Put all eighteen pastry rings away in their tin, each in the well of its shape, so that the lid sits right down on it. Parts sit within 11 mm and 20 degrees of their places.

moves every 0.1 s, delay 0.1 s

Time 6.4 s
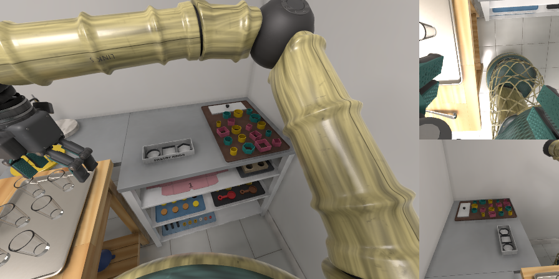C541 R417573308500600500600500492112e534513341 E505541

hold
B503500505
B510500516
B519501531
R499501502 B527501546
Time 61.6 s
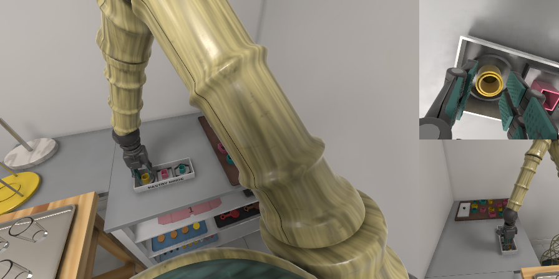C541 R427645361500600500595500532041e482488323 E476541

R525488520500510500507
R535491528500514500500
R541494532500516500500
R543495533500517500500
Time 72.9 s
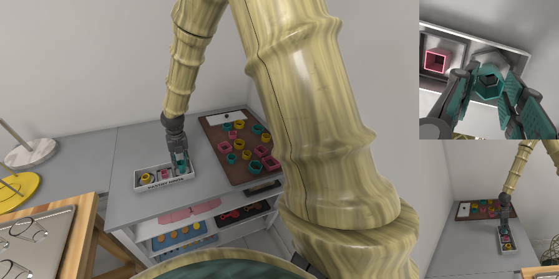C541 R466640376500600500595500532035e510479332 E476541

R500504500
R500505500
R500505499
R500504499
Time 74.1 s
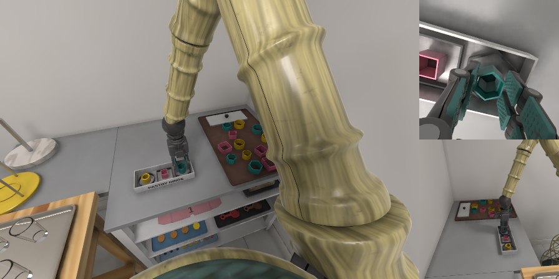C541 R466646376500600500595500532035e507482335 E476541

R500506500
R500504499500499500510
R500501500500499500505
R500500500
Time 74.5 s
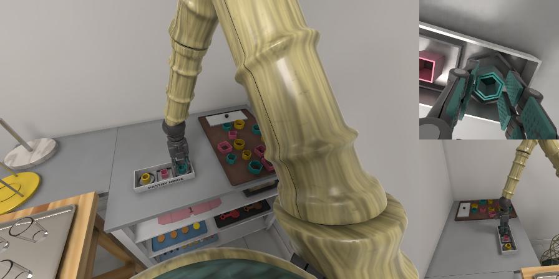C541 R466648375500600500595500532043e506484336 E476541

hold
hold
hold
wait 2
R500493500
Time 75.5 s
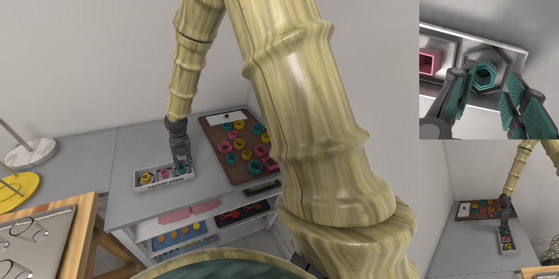C541 R470642376500600500596500527041e509480334 E476541

R544493505500517500500
R545494506500518499500
R545496505500518499500
R545496506500518499500
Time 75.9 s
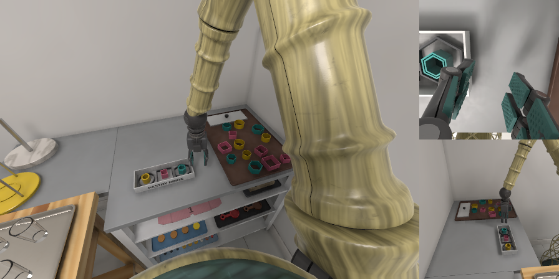C541 R489639379500600500600500501049e519475332 E476541

R546497506500518499500
R545498505500518499500e523496501
R544498505500518499500e523496501
R545498506500518500500e521497500
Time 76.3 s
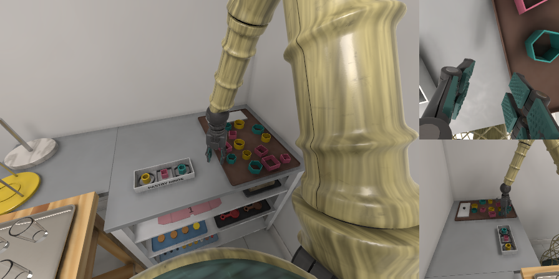C541 R512638382500600500595500470049e532472333 E476541

R544498506500518499500e519498500
R545499506500518499500e519498500
R545499506500518499500e518498501
R544499505500518499500
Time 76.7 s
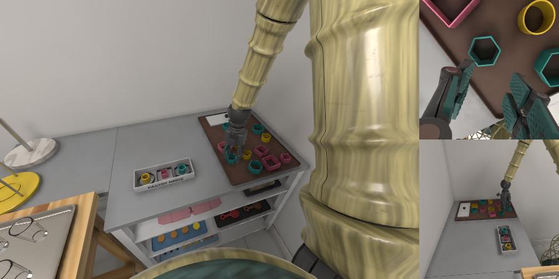C541 R532637385499600500583500445049e542472333 E476541

R545499506500518499500
R544500506500517499500
R544500506500518499500
R545500506500518499500
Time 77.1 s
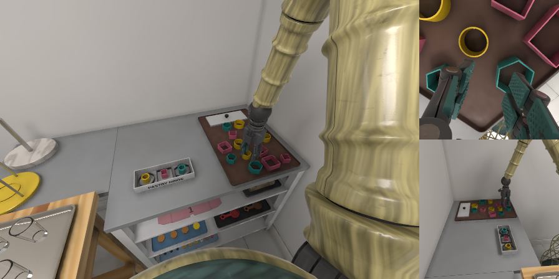C541 R550637387499600500568500426049e549472334 E476541

R545500506500518499500
R545500506500518499500
R544500506500518499500
R544501506500518499500
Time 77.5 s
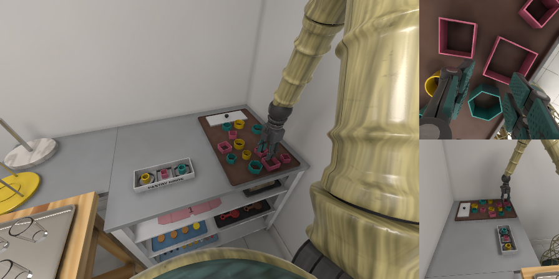C541 R570637390499600500545500410049e558473335 E476541

R544501506500518499500
R543502506500517499500e519507505
R539503506500515499500
R528504503500511499500
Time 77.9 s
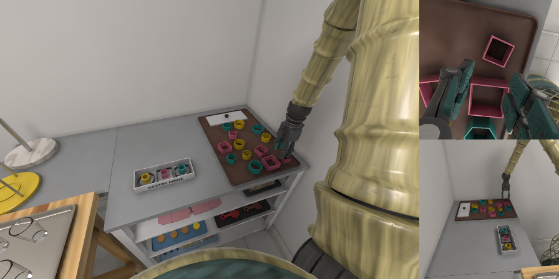C541 R590638393499600500519500402049e567476337 E476541

R517503502501507499500
R507501501501504499500
hold
hold
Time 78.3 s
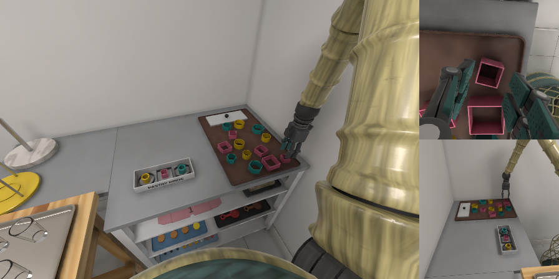C541 R597639394500600500509500400049e570478339 E476541

hold
hold
hold
R499499499
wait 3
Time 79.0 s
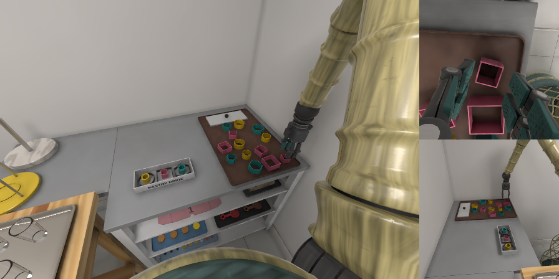C541 R597639394500600500510500400049e570478339 E476541

R500504500
R501510500
R501515501
R501516501
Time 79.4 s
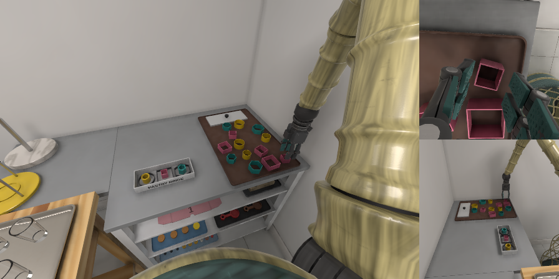C541 R597643394500600500510500400049e571481342 E476541

R501513500
R500508499
hold
hold
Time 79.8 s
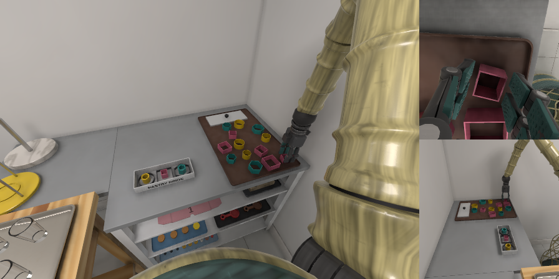C541 R597647394500600500509500400049e573483344 E476541

R499499500500500500483
hold
hold
hold
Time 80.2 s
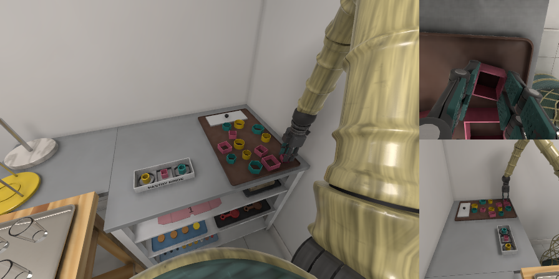C541 R597647394500600500509500400036e573483344 E476541

hold
R500500499500500500495
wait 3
R499493500
R499485500
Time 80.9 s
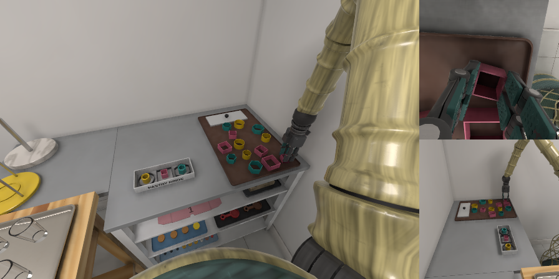C541 R597647394500600500509500400036e573483344 E476541

R496477499500499500500
R491474497500497500500
R476479496500492500500
R461487494499487500500
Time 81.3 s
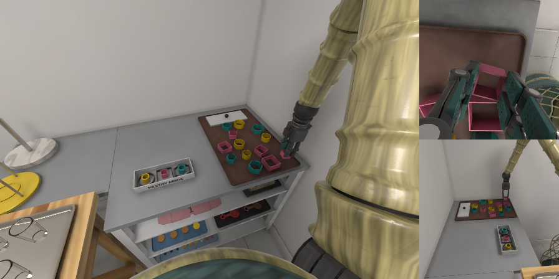C541 R592636394500600501516501401036e567476337 E476541

R452492492500484500500
R450494492500483500500
R449495491500482501500
R448496491500482501500e483492492
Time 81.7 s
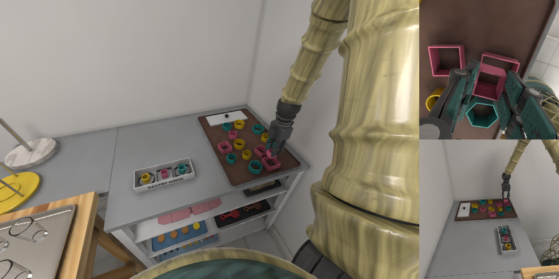C541 R573634390501600500537500407036e558472334 E476541

R449497492500482501500e483494492
R449498491500482501500e480495493
R449498491500483501500e480496494
R448498491500482501500e480497495
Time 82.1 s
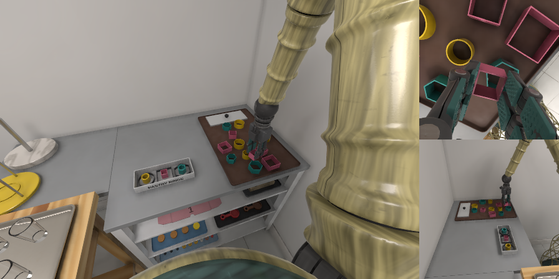C541 R550633386501600500561500421036e548469330 E476541

R448499492500482501500e479498495
R449499492500483501500e479499496
R449499492499482501500e479500496
R449499492499482501500e479501497
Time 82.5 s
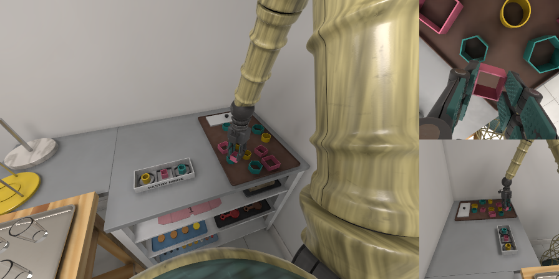C541 R527633382500600500580500440036e537468328 E476541

R448500492500482501500e480502497
R449500492500483501500e480502497
R449500492500483501500e479503498
R449500493500482501500e479504499
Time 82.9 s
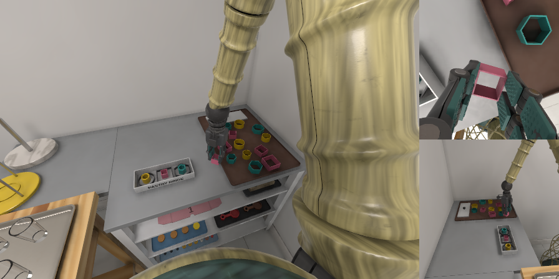C541 R501633378501600500594499467036e523469325 E476541

R449501493500482501500e479505499
R449502493500483501500e479506499
R449502492500483501500e479507500
R448502492500482501500e479508501
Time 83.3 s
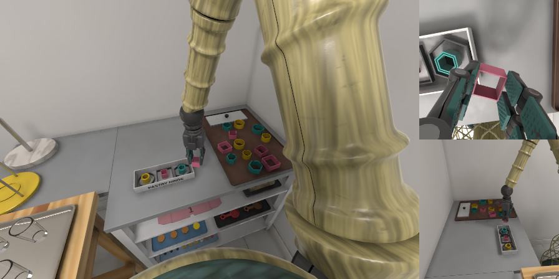C541 R479634374500600500600500494036e513472324 E476541

R448503492500482501500e479509502
R450504493500483501500e479510502
R452505493500483501500e479511503
R456506493500485500500e481512504
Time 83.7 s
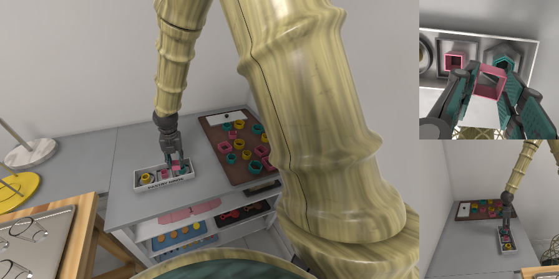C541 R459635371500600500598500518036e505475324 E476541

R468506496500489500500e485510504
R482506498500494501500
R492503499
hold
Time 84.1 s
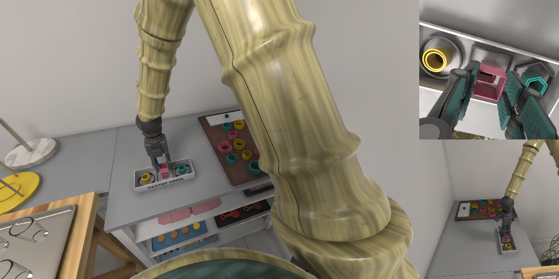C541 R446638369500600500595500532036e497480326 E476541

R500500499500500500500
hold
R501500500
hold
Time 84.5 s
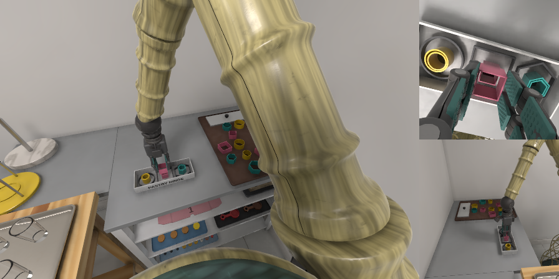C541 R446638369500600500595500532036e497480326 E476541

hold
R501500501
hold
R501500500
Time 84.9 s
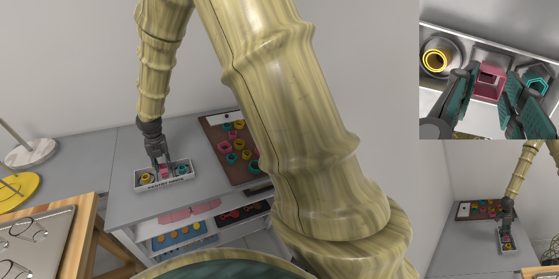C541 R447638369500600500595500532036e498480326 E476541

hold
hold
R499500499
R499501498500499500500
R499503498
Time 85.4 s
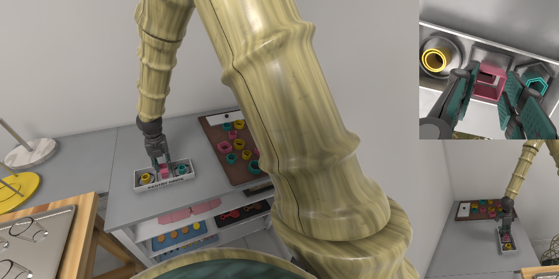C541 R447638369500600500595500532036e497480326 E476541

R500504498
R500505499
R500505500
R500505500
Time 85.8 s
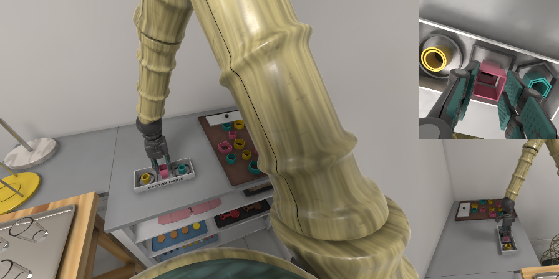C541 R447640368500600500595500533036e497481327 E476541

R500504500
R500504500
R500504500
R500504500
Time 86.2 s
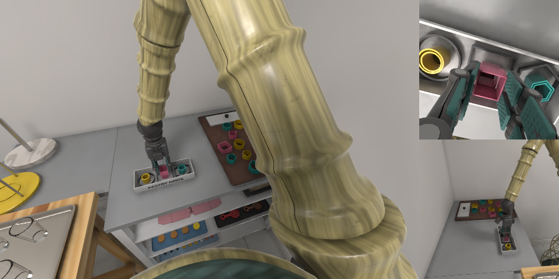C541 R447642368500600500595500533036e495482328 E476541

R500504500
R500504499
R500504499
R500505500
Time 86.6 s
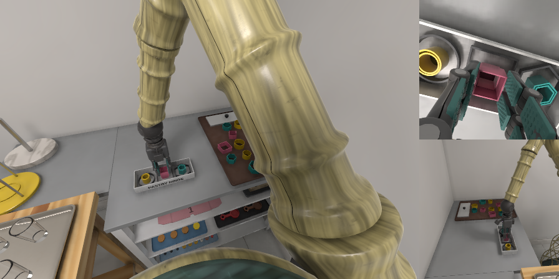C541 R447644368500600500595500533036e494483328 E476541

R499506500
R500505500
R500505500
R500504500500500500510
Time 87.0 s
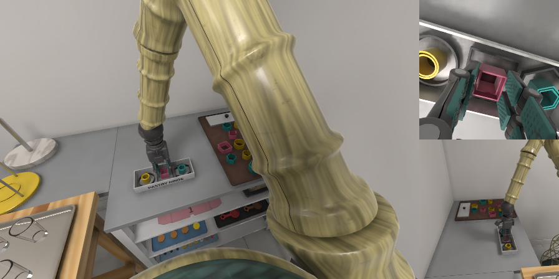C541 R447647368500600500595500533036e493485330 E476541

R500502500500500500505
hold
hold
hold
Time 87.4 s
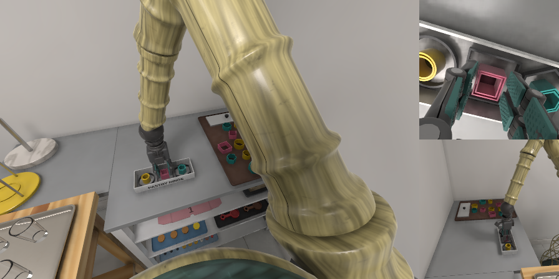C541 R446647368500600500595500533041e493485330 E476541

hold
hold
hold
R499500499
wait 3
R500492500
